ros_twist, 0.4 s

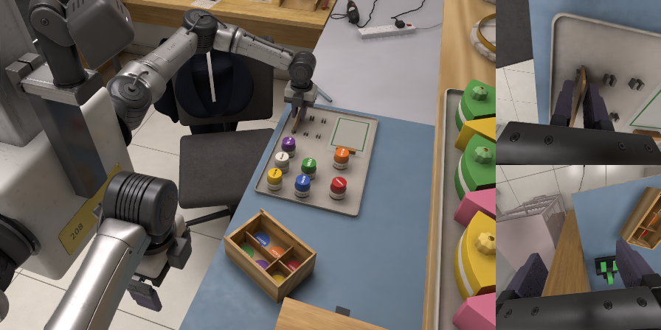R 340 -131 304, 0 0 -100, 0 100 0, 94. L 365 663 38, 0 0 -100, 100 0 0, 18. Camera 592 -395 877, -26 66 -71, 94 34 -3

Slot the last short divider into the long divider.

right_twist: {linear: {x: 0.000, y: 0.000, z: 0.000}, angular: {x: 0.00, y: 0.00, z: 0.00}}
right_gripper: {position: 0.094}
left_twist: {linear: {x: 0.000, y: 0.000, z: -0.002}, angular: {x: 0.00, y: 0.00, z: 0.00}}
left_gripper: {position: 0.000}
